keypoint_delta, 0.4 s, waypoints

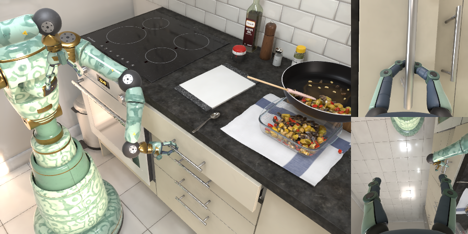R -325 496 754, 0 100 0, 74 0 68, 83, tips 0 -50 96, 0 49 97. L -14 874 846, 94 24 24, -20 96 -17, 0, tips 0 2 96, 0 -3 96. Camera 907, -1 65 76, 100 2 0

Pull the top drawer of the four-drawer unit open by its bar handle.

R500500500 L494500494t500497498i500503498
